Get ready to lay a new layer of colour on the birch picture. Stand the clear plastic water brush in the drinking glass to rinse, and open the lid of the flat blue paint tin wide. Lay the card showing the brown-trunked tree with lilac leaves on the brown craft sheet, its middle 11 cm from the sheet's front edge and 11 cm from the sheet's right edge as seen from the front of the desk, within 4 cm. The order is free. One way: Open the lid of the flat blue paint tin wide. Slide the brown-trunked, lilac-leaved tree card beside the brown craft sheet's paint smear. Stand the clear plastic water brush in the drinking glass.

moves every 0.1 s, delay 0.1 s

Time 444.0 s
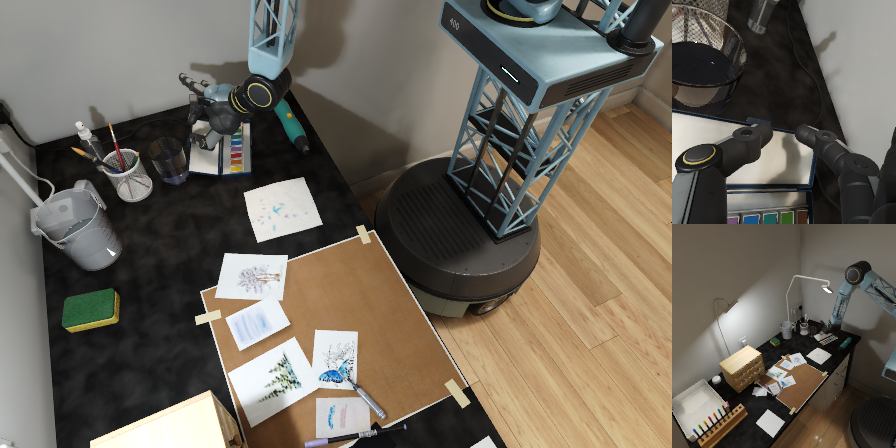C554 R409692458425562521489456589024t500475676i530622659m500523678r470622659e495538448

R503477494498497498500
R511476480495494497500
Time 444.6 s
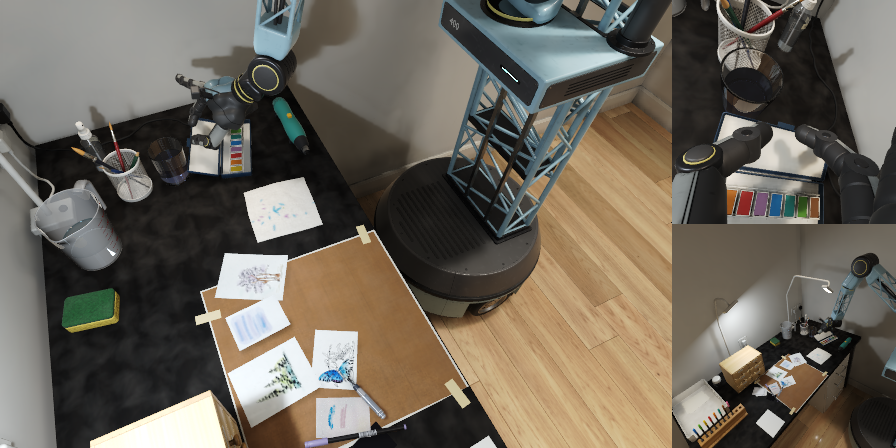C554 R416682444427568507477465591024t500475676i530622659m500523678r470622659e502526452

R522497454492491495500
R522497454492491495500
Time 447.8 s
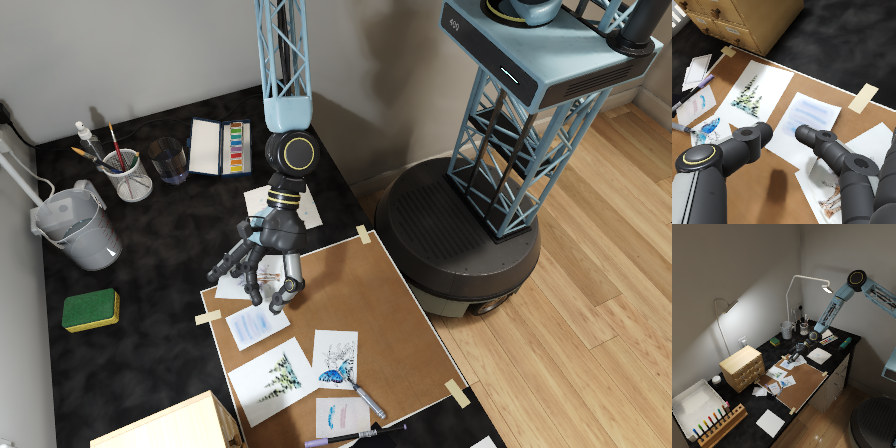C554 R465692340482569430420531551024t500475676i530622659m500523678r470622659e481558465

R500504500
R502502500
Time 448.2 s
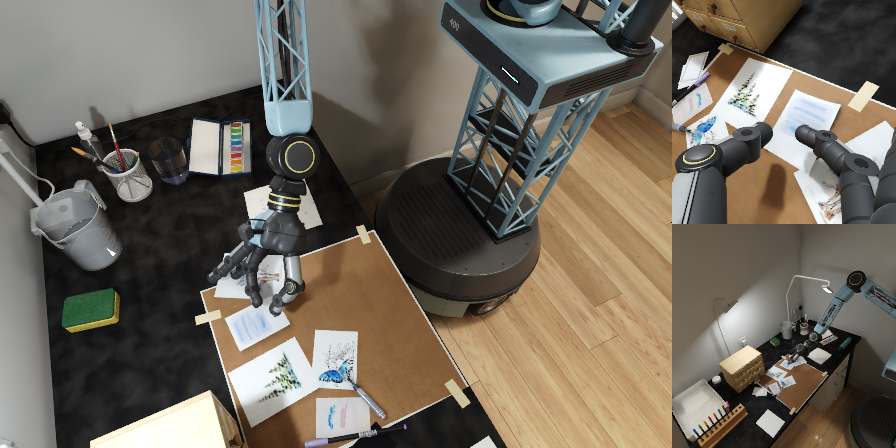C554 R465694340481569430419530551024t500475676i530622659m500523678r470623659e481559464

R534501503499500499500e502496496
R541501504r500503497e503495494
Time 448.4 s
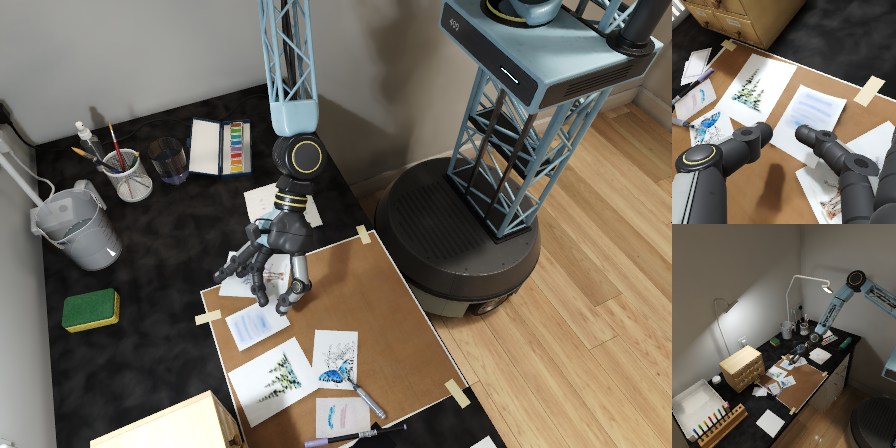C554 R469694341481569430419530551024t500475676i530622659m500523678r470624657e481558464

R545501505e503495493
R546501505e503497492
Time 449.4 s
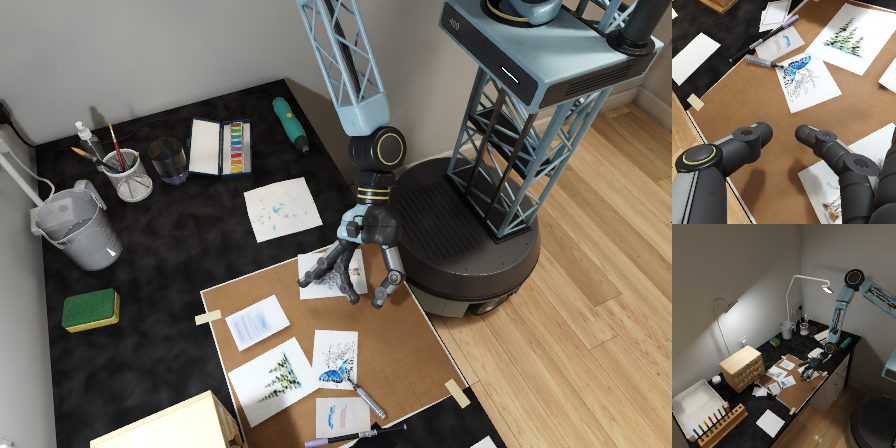C554 R512694343494569428412530536024t500475676i530622659m500523678r470626656e484554455

R526500497499485499500r500502497
R519500497499488499500r500501498
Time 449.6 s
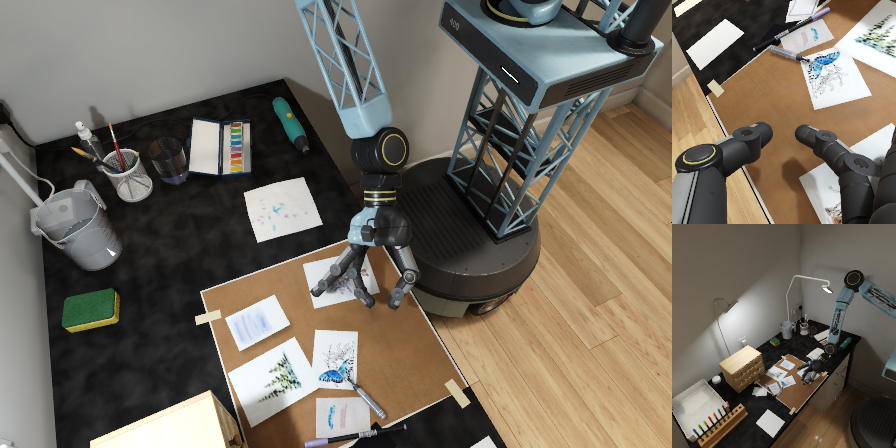C554 R521694342505569427407530522024t500475676i530622659m500523678r470627654e483556456

R511500498500493499500r500500498
Rr500502497
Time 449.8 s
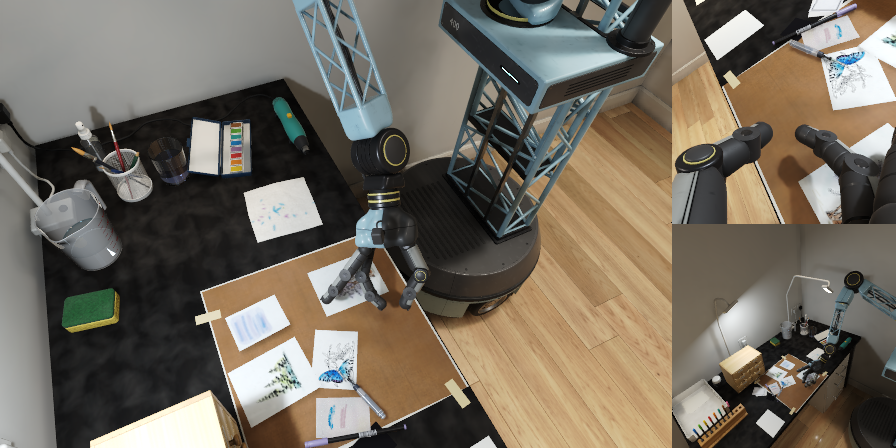C554 R524694341510568428406530515024t500475676i530622659m500523678r470626655e482558457

Rr500502496
Rr500505494
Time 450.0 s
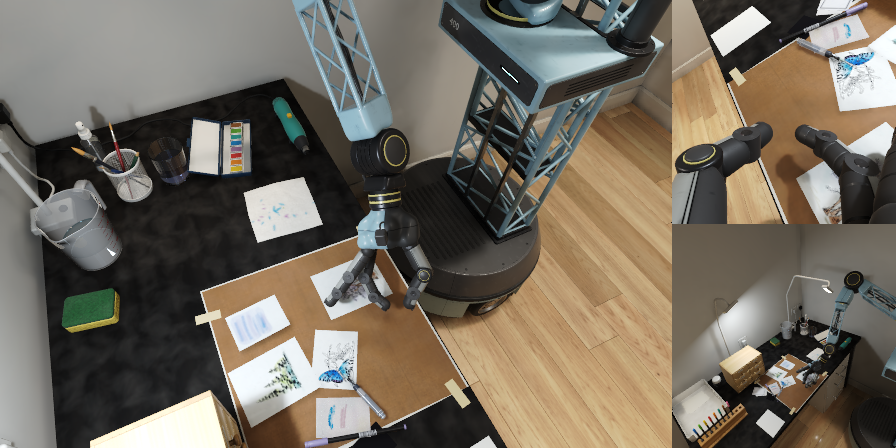C554 R526694341513569429405530511024t500475676i530622659m500523678r470624657e483558456

R500501500r500503498
Rt500492503m500508502
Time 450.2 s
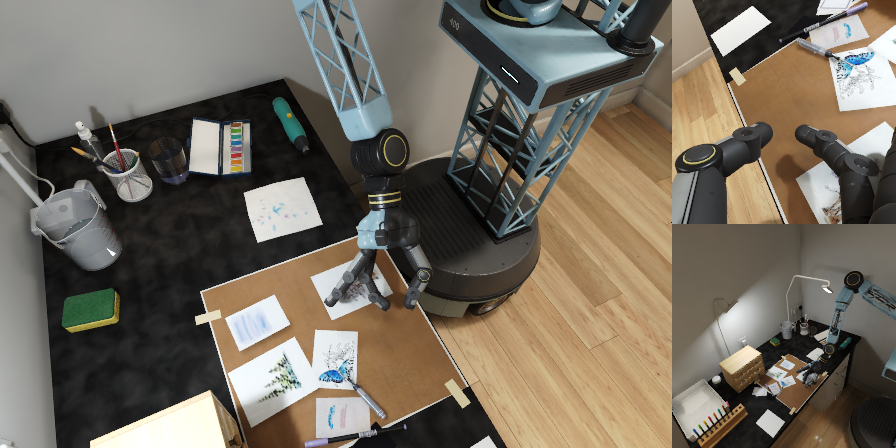C554 R526694341513569429405530511024t500475676i530622659m500523678r470624657e483558456

Rt500471508m500529506r500501499
Rt500450505m500551503r500499501
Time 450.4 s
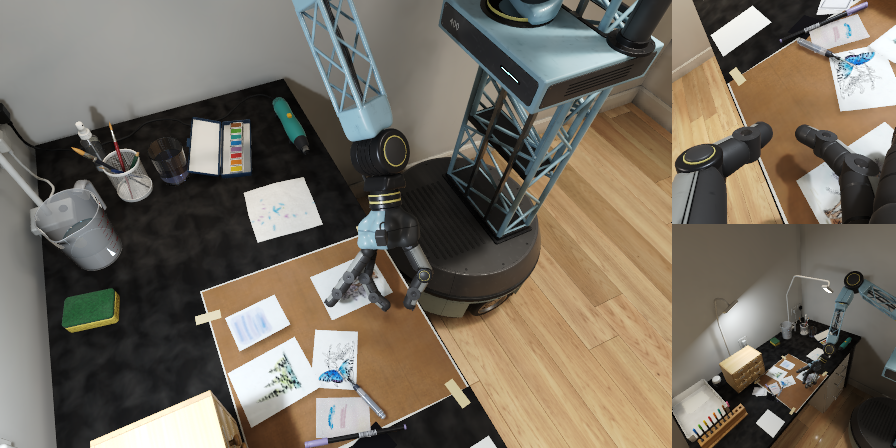C554 R526694341513569429405530511027t500474676i530622659m500524679r470626656e483558456

Rt500444498m500554497
Rt500457493m500539494
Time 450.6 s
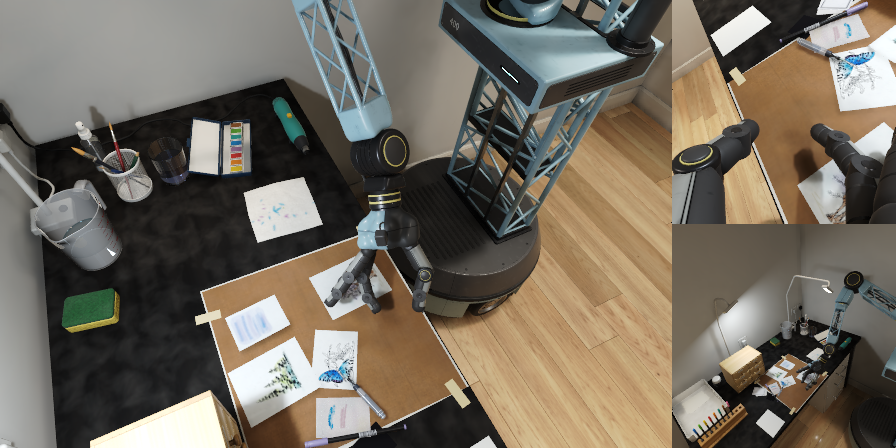C554 R526694341513569429405530511077t500450683i530622659m500551684r470626655e483558456

Rm500520495
hold
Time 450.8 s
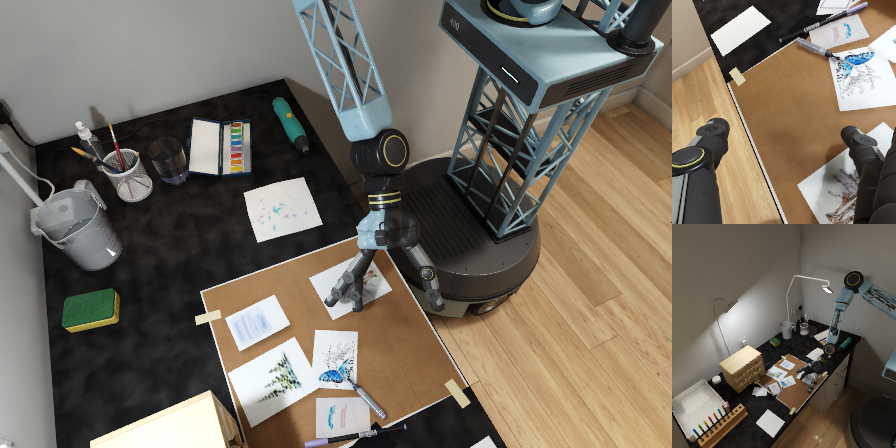C554 R526694341513569429405530511141t500418680i530622659m500583681r470626656e483558456

Rt500495498r500498502
R500499499t500499499i500503498m500500499
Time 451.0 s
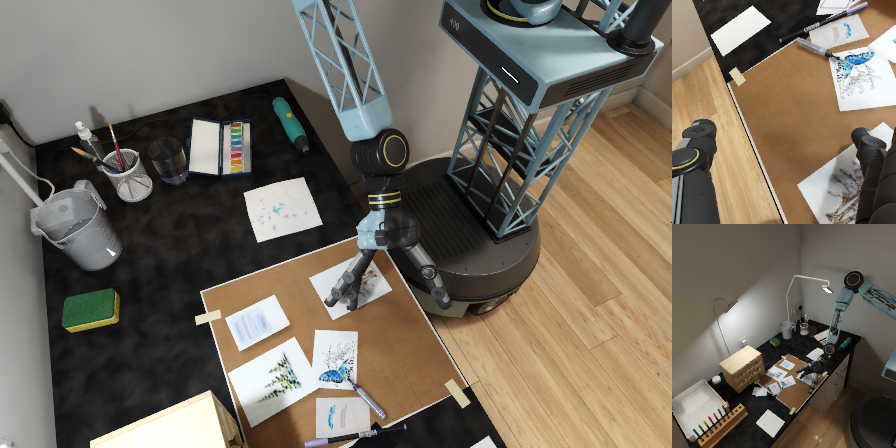C554 R526694341513569429405530511152t500410677i530622659m500589679r470626656e483558456

R499490496501498500500t500503499m500496499
R498480491502496501500t500507500m500493500r500499501
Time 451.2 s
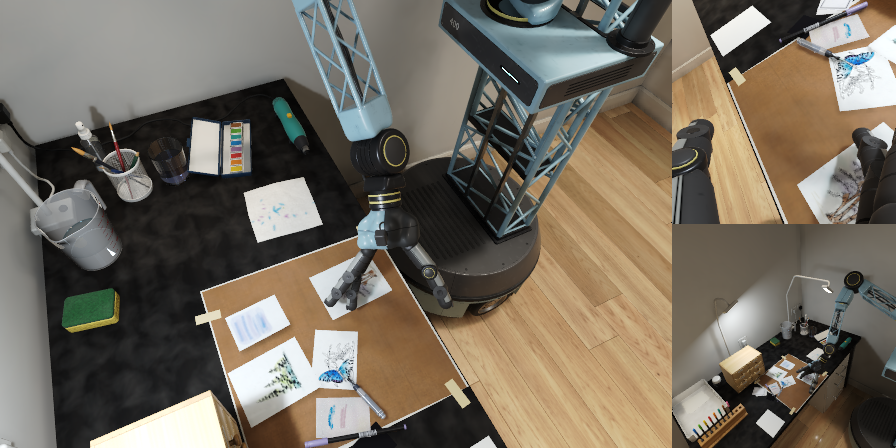C554 R526694341513569429405530512152t500409676i530623659m500590678r470626656e483557456

R497480483505493504500t500509499m500491500
R496487476508490507500t500510499m500490500
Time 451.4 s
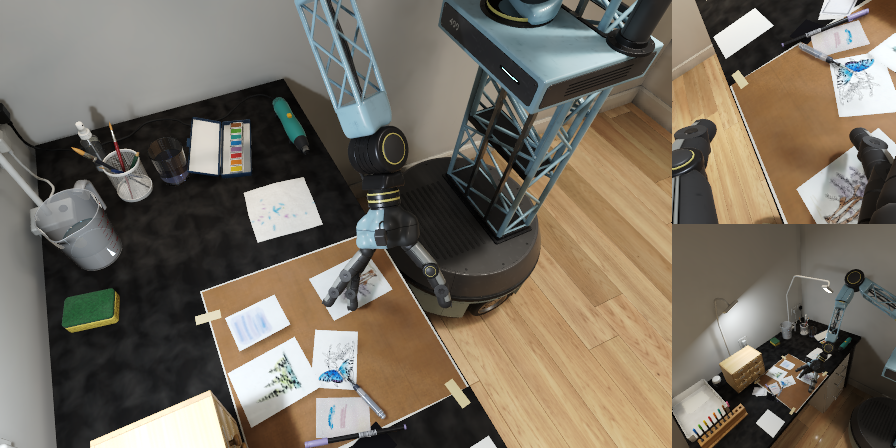C554 R526691340514570430405529510152t500411676i530624658m500586678r470625657e485553455

R495493471510489509500t500509500m500490500
R496496471510488509500t500508500m500490500
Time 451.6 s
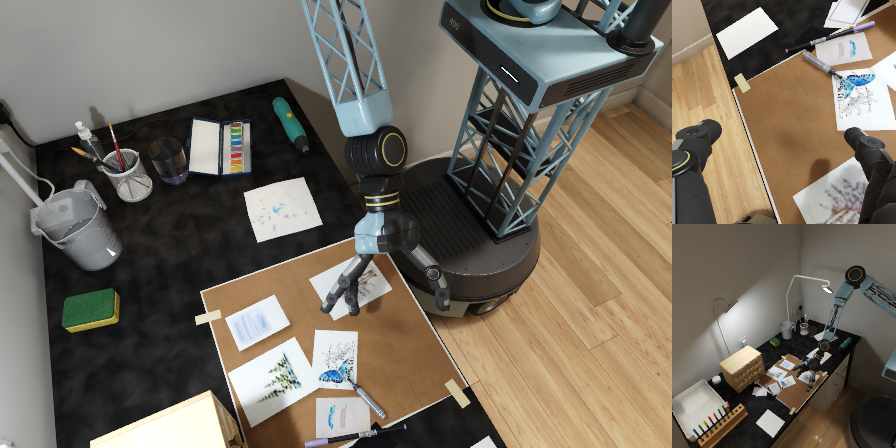C554 R525687336515573433404526506140t500417676i530624657m500580678r470625657e491546448

R496498471510488509500t500506500m500489500
R496501472511488509500t500506500m500489500
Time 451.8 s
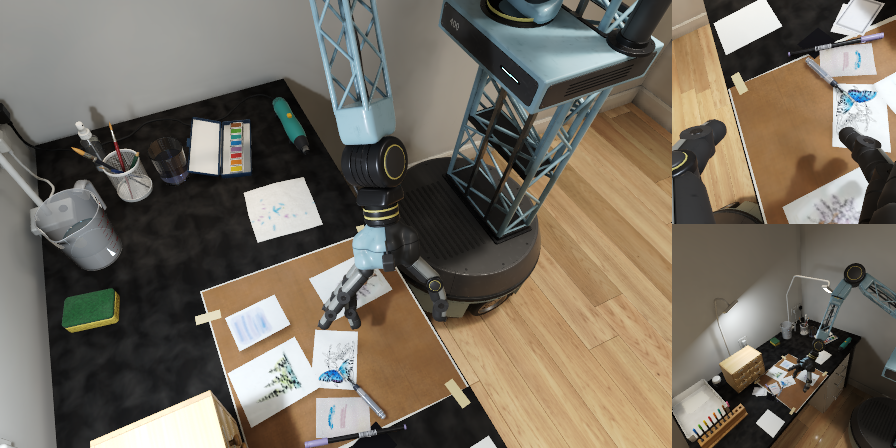C554 R524686330516578440402519499128t500423676i530625657m500574678r470625657e498540438

R497501472511489510500t500507500m500489500
R497502473510489510500t500508500m500489500
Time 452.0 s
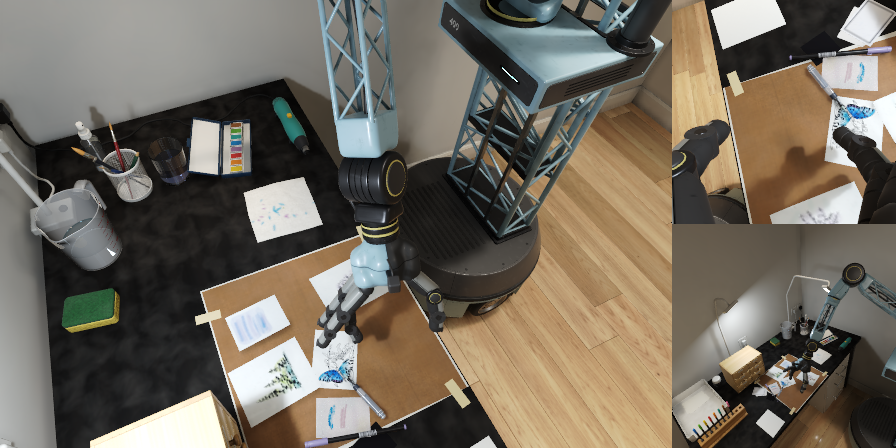C554 R523686324516583447401514491117t500426676i530625657m500567678r470625657e505537428

R496503473510488510500t500508500m500489500
R496505474510488510500t500508500m500489500
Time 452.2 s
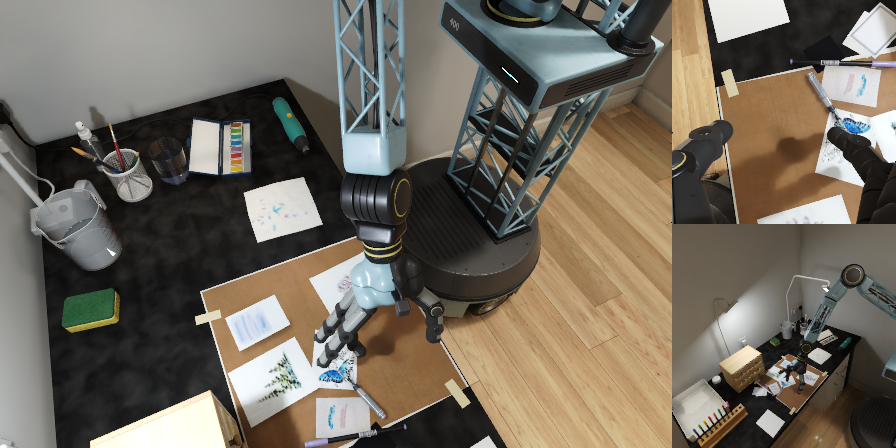C554 R522687317514589457402506481104t500431676i530625657m500558678r470625657e513535418

R497505473510489510500t500509500m500489496
R498506474510489509500t500509499m500488490e528512464
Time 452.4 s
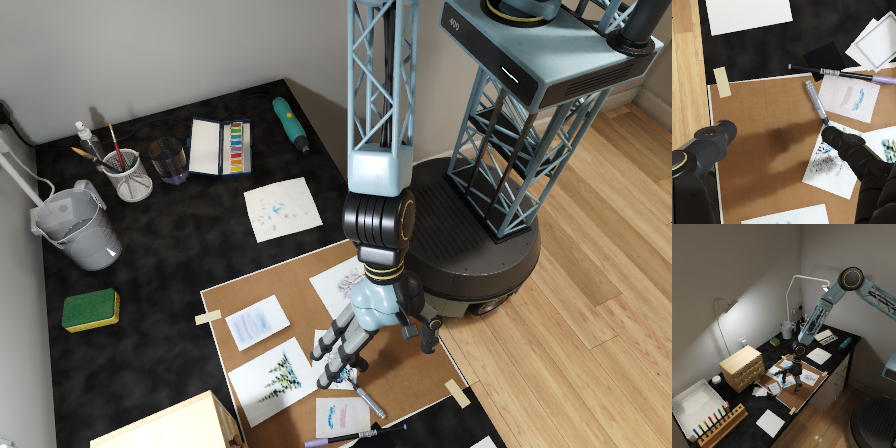C554 R521688313513592463403503474095t500435676i530625657m500553678r470625657e520536410

R498507474510488509500t500509499m500489486e525516466
R497508475510488510500t500509500m500490487e526519466
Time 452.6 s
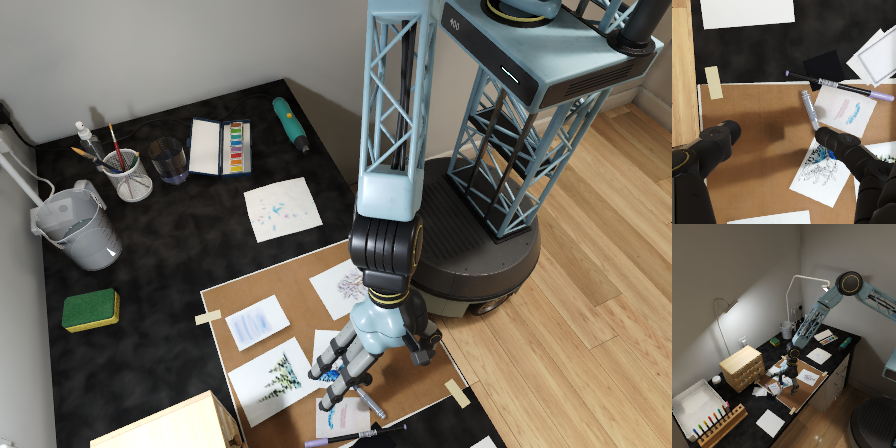C554 R521689307509595471406499466083t500439676i530625657m500545676r470625657e526538402

R498508474510489510500t500509499m500491492
R498509475509489510500t500510493m500490496
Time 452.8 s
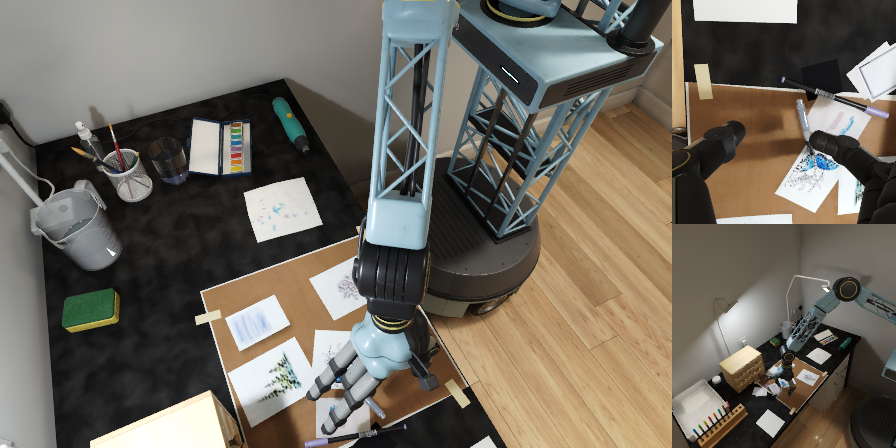C554 R520691300504598481411495455067t500446676i530625657m500536664r470625657e531542395

R498508479508490509500t500511488m500491499
R499506484506492507500t500511484
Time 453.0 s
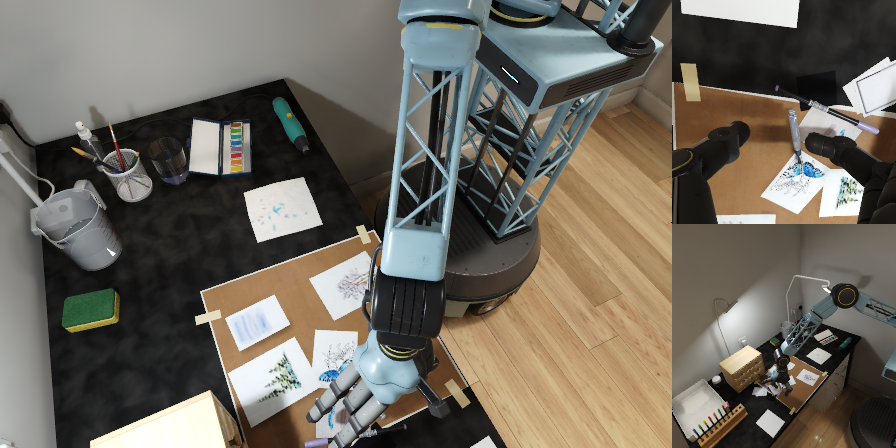C554 R519693295499599488415493448055t500452674i530625657m500530661r470625657e536547389

R499503491503496504500t500510488m500495500
R499501497t500509493
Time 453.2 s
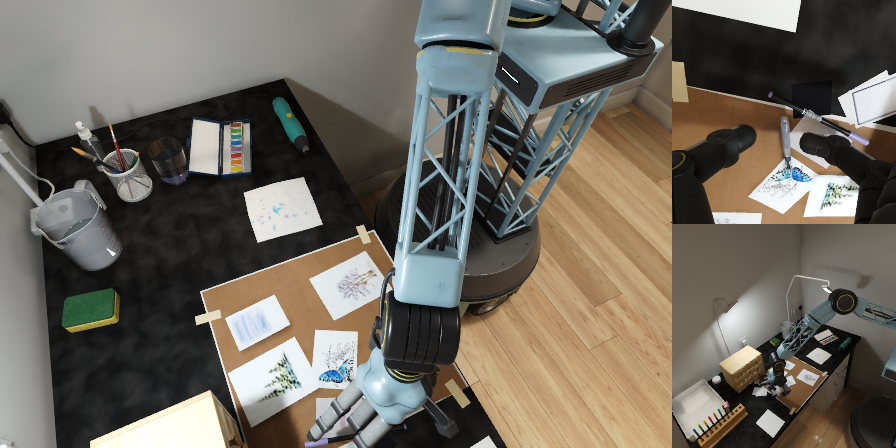C554 R519694291495600493419491442042t500460665i530625657m500525660r470625657e539552384

Rt500507498
R500499500500500500500t500506500
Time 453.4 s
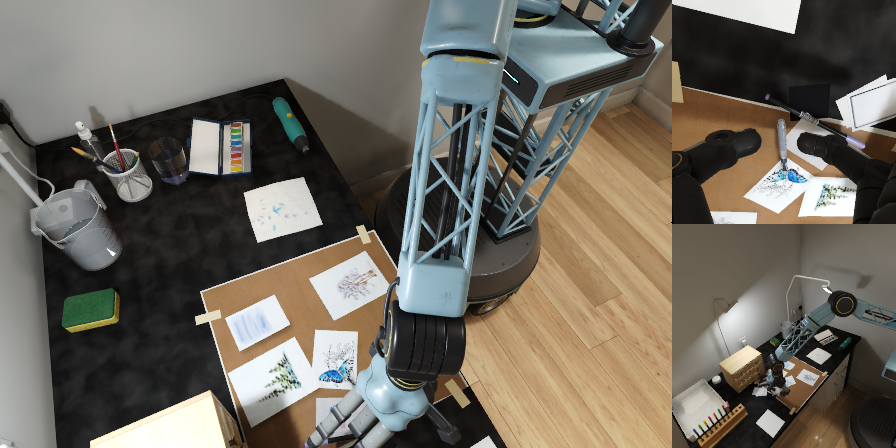C554 R518695291494600494420491441034t500466658i530625657m500523660r470625657e540553383

Rt500505501
Rt500502500m500499499
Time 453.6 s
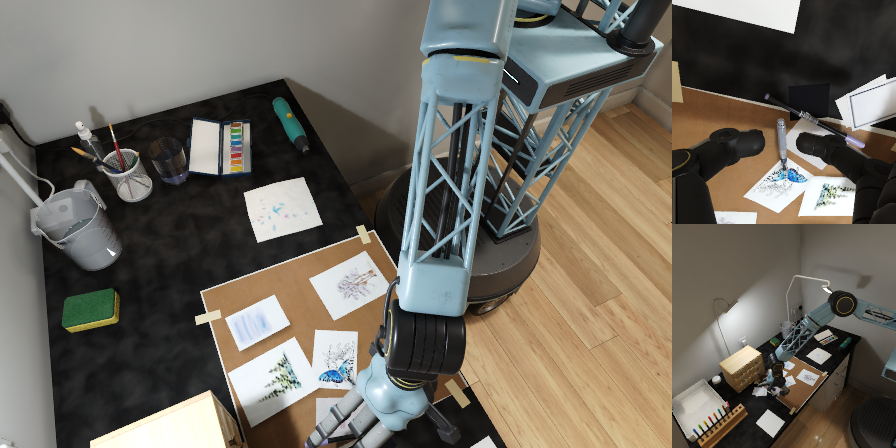C554 R518694291493600494420491441029t500470657i530625657m500522660r470625657e540553383

R500501501m500501500
R497505502t500503500
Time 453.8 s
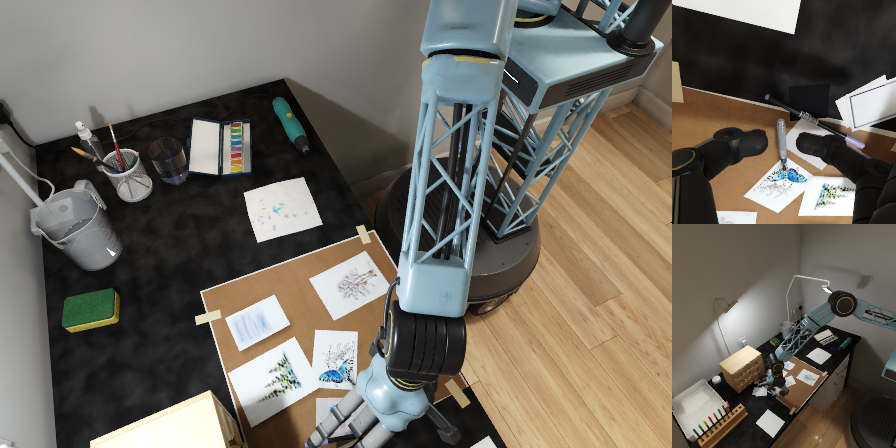C554 R518694291494600494420491441027t500472658i530625657m500522660r470625657e540553383

R495511504500500501500t500502500i500498502m500496499r500499501
R495519504t500504499i500493506m500492497r500495504
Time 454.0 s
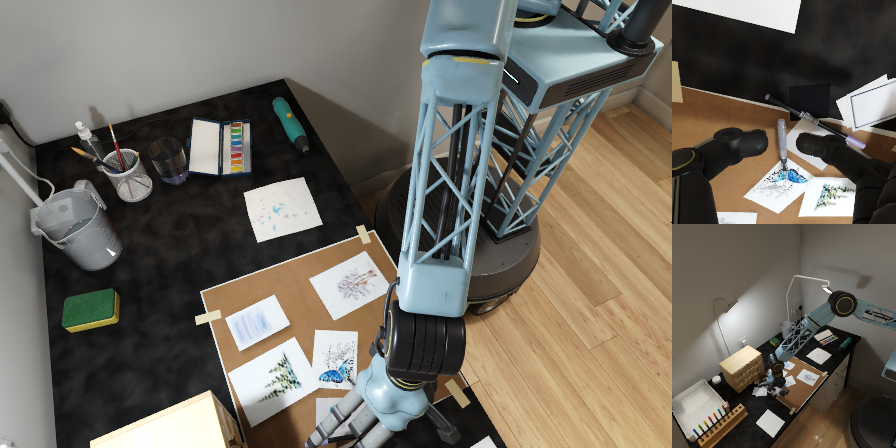C554 R518695291493600494420491441027t500472658i530625657m500523660r470625657e540553383

R498524503501500501500t500502500i500501500m500501500r500500499
R498521501r500502498
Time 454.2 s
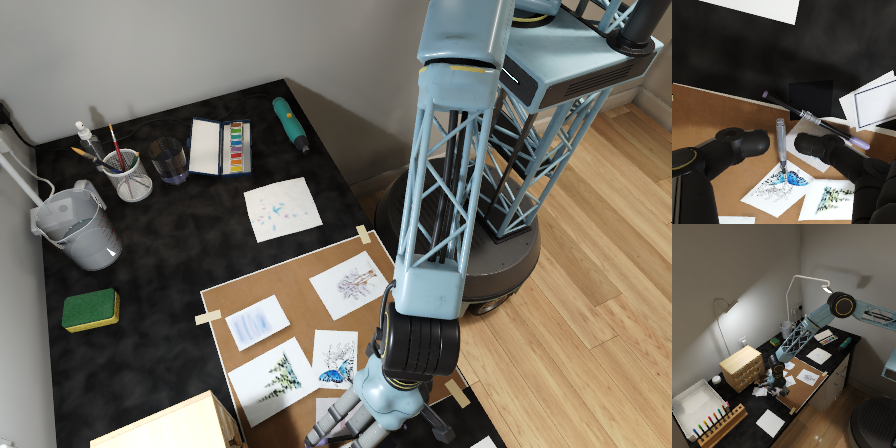C554 R517699292493600494420491441022t500474657i530622659m500519659r470623659e540555382

R500516500
R500510500m500502501
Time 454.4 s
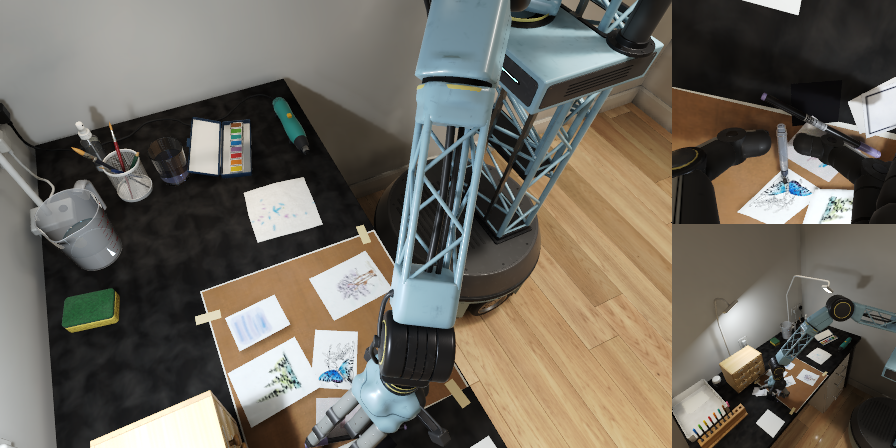C554 R517703292492600495420491441021t500475657i530622659m500519659r470622659e540559381

R500506500
R500503500
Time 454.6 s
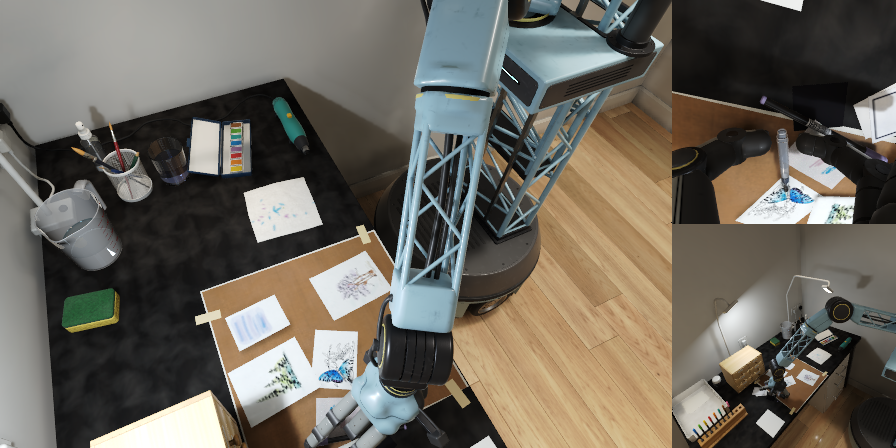C554 R517706292492600495420491441024t500475658i530624657m500522660r470625657e540560380

hold
Rt500502500m500498500
